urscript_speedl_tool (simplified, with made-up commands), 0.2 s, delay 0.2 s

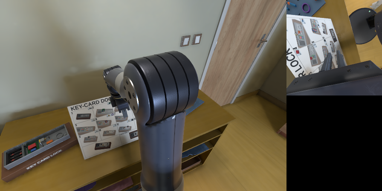R -92 495 462, 9 99 7, 33 4 -94, 18. Base. Camera 734, 0 64 77, 100 0 0

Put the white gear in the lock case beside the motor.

speedl(in_tool([0.239, -0.028, 0.025, -0.01, -0.06, 0.20]), a=5)
rq_move(214)
set_base([0.000, 0.000, 0.00])
